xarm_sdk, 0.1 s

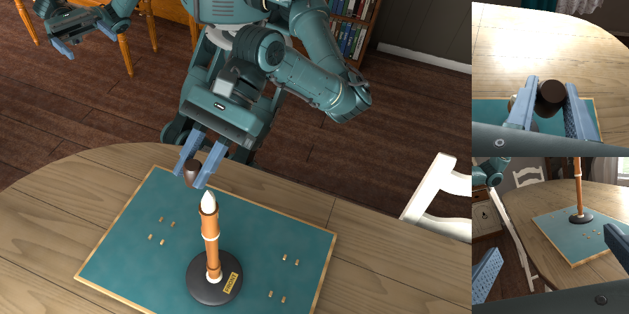R 391 -150 250, 20 98 -7, 98 -19 7, 110. L 627 359 375, 82 -2 -58, -2 -100 0, 27. Base. Camera 870 597 846, -51 -34 -79, -56 83 1
right.set_servo_cartesian([391.5, -150.3, 250.0, 136.0, -84.4, 122.9])
right.set_gripper_position(850)
left.set_servo_cartesian([627.2, 358.9, 374.7, 179.6, -54.7, -0.7])
left.set_gripper_position(208)
base.move(0.0, 0.0, 0.0)

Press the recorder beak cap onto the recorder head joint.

left.set_servo_cartesian([632.8, 386.8, 390.7, 180.0, -55.2, 6.4])
left.set_gripper_position(7)
base.move(-0.2, 0.2, 0.0)
